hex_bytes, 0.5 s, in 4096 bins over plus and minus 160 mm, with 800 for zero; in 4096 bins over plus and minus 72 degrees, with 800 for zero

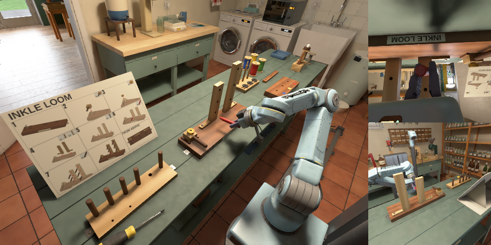R 237 517 604, -47 77 44, -58 10 -80, 14. Camera 601, 3 65 76, 100 -5 0

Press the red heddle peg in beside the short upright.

7257648F18128058DCFFF
